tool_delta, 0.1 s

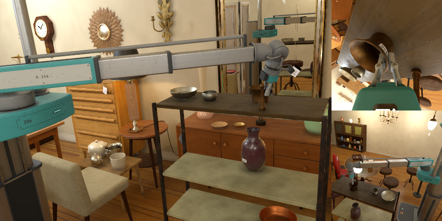R 400 336 1266, -12 93 35, 29 37 -88, 6. Camera 385, -3 29 96, 100 9 0

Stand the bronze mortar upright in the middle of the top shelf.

R500499496500500500495
